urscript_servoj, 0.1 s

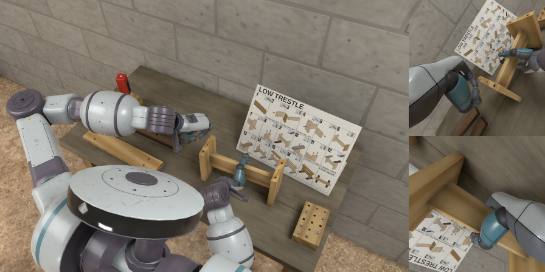R joints 41 10 -42 125 156 78 38, 676 20 99, 98 8 16, 16 2 -99, 24, tips 22 29 150, 30 81 151, 5 66 151. L joints 119 66 -87 139 52 -72 46, 606 193 215, 19 18 -96, -88 46 -9, 0, tips 24 -46 133, 27 -69 135, 9 -56 79. Torso joints 406. Base. Camera -73 -300 1222, 53 36 -77, 51 -86 -4
servoj([0.7104, 0.1675, -0.7354, 2.1899, 2.7293, 1.3562, 0.6556]) # right
rq_move(203) # right
set_thumb([0.022, 0.029, 0.150]) # right
set_index([0.030, 0.081, 0.151]) # right
set_middle([0.005, 0.066, 0.151]) # right
servoj([2.0777, 1.1545, -1.5129, 2.4223, 0.9048, -1.2609, 0.8080]) # left
rq_move(255) # left
set_thumb([0.024, -0.046, 0.133]) # left
set_index([0.027, -0.069, 0.135]) # left
set_middle([0.009, -0.056, 0.079]) # left
set_torso([0.406])
set_base([0.000, 0.000, 0.0000])

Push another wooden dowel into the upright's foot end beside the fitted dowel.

servoj([0.7120, 0.1678, -0.7368, 2.1905, 2.7290, 1.3599, 0.6515]) # right
rq_move(235) # right
set_thumb([0.026, 0.072, 0.135]) # right
set_index([0.030, 0.066, 0.148]) # right
set_middle([0.006, 0.059, 0.147]) # right
servoj([2.0631, 1.1267, -1.5086, 2.4445, 0.8821, -1.2829, 0.8568]) # left
set_thumb([0.025, -0.051, 0.131]) # left
set_index([0.028, -0.065, 0.133]) # left
set_middle([0.009, -0.055, 0.080]) # left
set_base([0.000, 0.000, -0.0001])
